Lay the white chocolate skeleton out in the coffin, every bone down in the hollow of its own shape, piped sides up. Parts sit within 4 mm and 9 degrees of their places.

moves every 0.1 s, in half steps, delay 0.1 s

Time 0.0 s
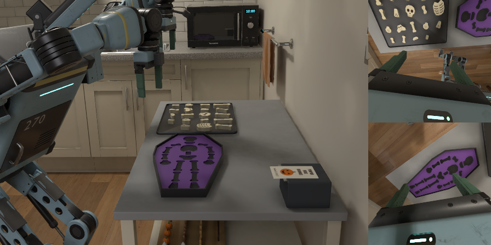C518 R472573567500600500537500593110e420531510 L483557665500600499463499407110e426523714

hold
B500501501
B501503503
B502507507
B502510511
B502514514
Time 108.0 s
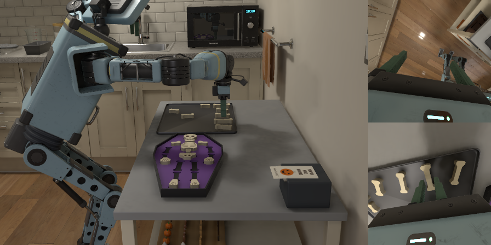C518 R538626666500600500497500400023e492565604 L435557828500600499531499405110e360522828

R500526502
R500520500
R500514500
hold
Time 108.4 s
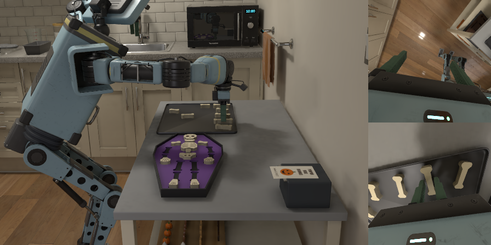C518 R538630667500600500496500400023e492567605 L435557827500600499531499405110e360522828

hold
hold
R500500500500500498486
hold
hold
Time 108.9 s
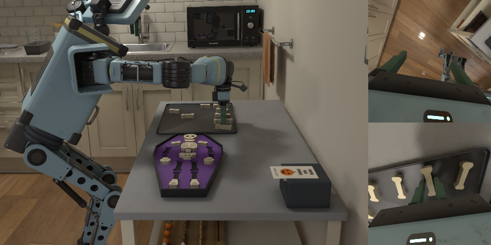C518 R538631667500600500496500400013e492567605 L435557828500600499531499405110e360522828

hold
R500492500
R500478500
R497464490502494500500
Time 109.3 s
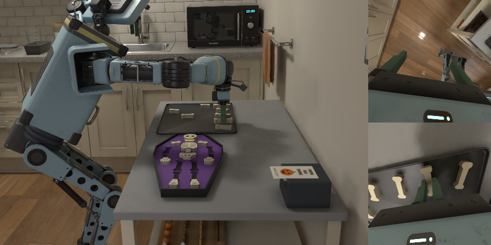C518 R538629667501600500496500400013e492566604 L435557828500600499531499405110e360522828

R492454473500484502500
R485456447500474500500
R477470421500466500500
R472486402500464502500
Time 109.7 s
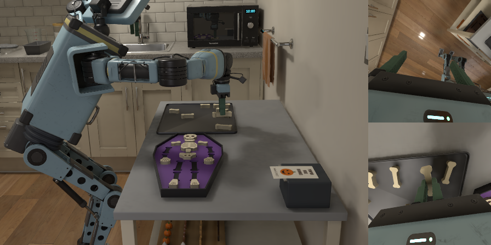C518 R536621659501600500511500401013e489564599 L435557828500600499531499405110e360522828

R470494396500462502500
R468498396500462500500e438496426
R468500396500462500500
R468500396500462502500
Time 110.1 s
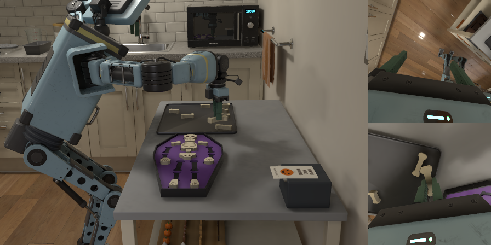C518 R529620633501600501542500409013e473564578 L435557828500600499531499405110e360523828

R470500394500462502500
R470502394500462500500
R468500394498462500500
R468500396498462500500
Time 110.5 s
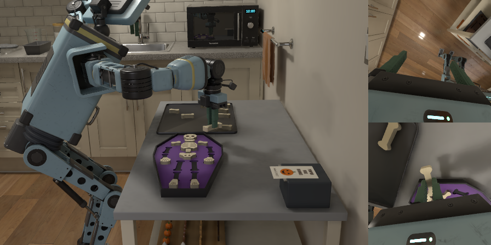C518 R522620610500600500565500424013e457566567 L435557827500600499531499405110e360523828

R468500396500462502500
R468500394500462502500
R470500394500462500500
R470500394500462500500
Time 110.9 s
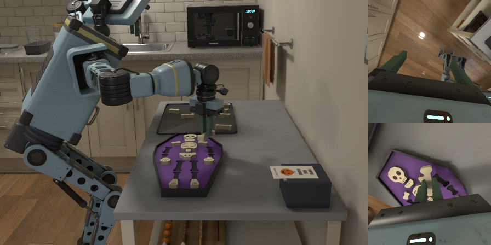C518 R516620591500600501582501443013e446568562 L435557828500600499531499405110e360523828

R468500396500462500500
R468500398498462500500
R470500398498462500500
R473504406500460500500e468508494 Le500500502
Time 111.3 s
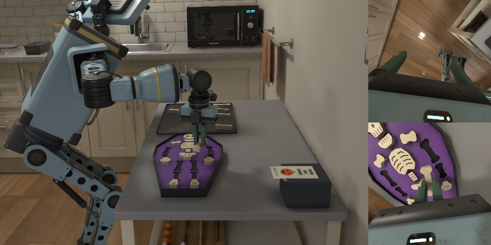C518 R509620565500600500596500471013e432568558 L435557828500600499531499405110e360523828

R476510423500460502500
R483514443498466500500
R490516465498472500500
R495512482500480500500
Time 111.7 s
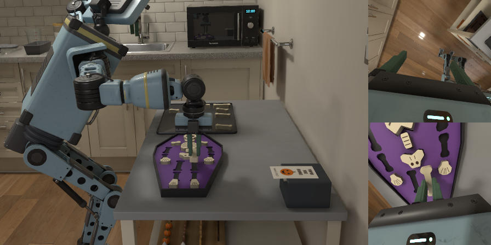C518 R505622552500600500600500496013e428569557 L435557827500600499531499405110e360523829

R498506494
hold
hold
R500500500
R500504500
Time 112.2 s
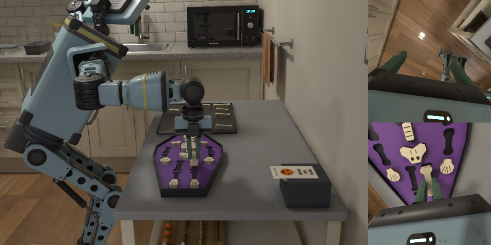C518 R505623552500600500600500500013e428569557 L435557828500600499531499405110e360523829

R502510502500500498500
R502514502
R500516502
R500516500
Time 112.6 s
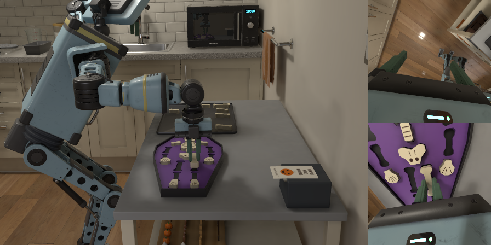C518 R505626552501600500600499500013e427569557 L435557828500600499531499405110e360523829

R500514500
R500512500
R500510500
hold
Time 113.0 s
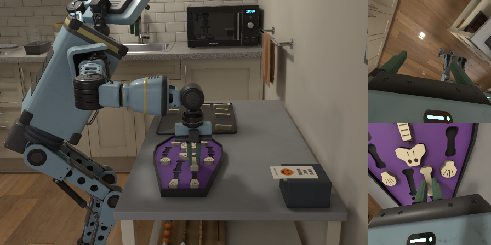C518 R505629552501600500600499500013e427569557 L435557828500600499531499405110e360523829

R500502500
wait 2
R500502500500498500510
R500502500500498500505
R500502500500500500500
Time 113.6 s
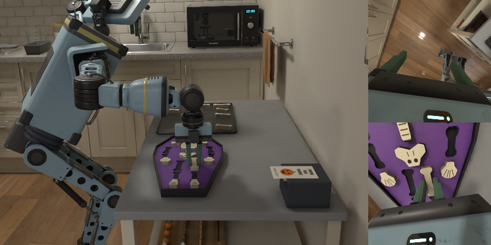C518 R505629552501600501600499501021e427569557 L435557828500600499531499405110e360523829

hold
R500492500
R500478500
R503464510500504500500
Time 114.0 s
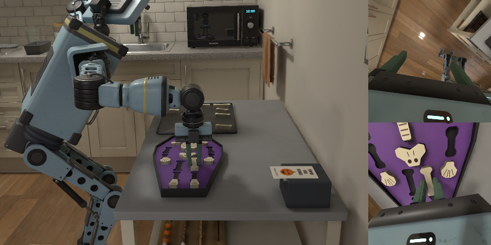C518 R505627552501600501600499501018e427569557 L435557828500600499531499405110e360523829

R506456528500512500500e504502498
R513460555500518500500e512502501
R519474581500522500500e522500503
R522486597500526500500e530498506
